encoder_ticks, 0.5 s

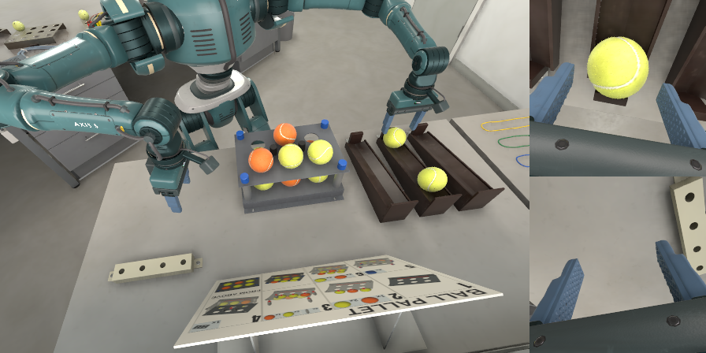R joints 102 62 -105 113 93 -92 -3, 399 -303 161, -8 -12 -99, 80 -60 0, 70. L joints 84 54 -93 81 87 -81 0, 519 349 90, 0 1 -100, -46 -89 -1, 80. Torso joints 393. Base. Camera 791 -307 626, -53 31 -79, 57 82 -6
3207,2757,858,3336,3104,998,2016,70,2999,2661,988,2972,3040,1125,2052,80,393,0,0,2048

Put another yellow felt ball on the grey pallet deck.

3210,2757,859,3336,3107,995,2015,70,2967,2644,951,2943,3038,1190,2047,80,391,0,0,2048
